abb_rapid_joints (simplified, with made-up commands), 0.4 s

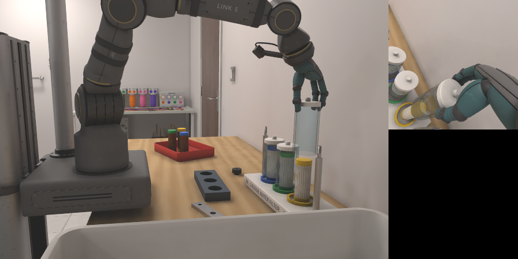R joints 71 31 60 85 -4 48 -40, 537 -145 263, 0 0 -100, 94 34 0, 49, tips 13 8 105, 20 70 105, 5 70 105. Torso joints 582. Base. Camera 144 -812 328, 18 97 -16, 98 -19 0
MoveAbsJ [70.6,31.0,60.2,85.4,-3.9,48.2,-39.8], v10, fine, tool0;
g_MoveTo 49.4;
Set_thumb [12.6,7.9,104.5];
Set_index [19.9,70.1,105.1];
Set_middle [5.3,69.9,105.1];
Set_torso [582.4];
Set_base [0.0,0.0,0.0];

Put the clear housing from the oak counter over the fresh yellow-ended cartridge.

MoveAbsJ [70.4,34.1,58.2,91.3,-5.1,40.5,-41.7], v100, fine, tool0;
g_MoveTo 34.6;
Set_thumb [13.2,30.2,101.5];
Set_index [19.0,60.1,104.3];
Set_middle [5.2,56.6,102.4];
Set_base [-0.1,0.1,0.0];
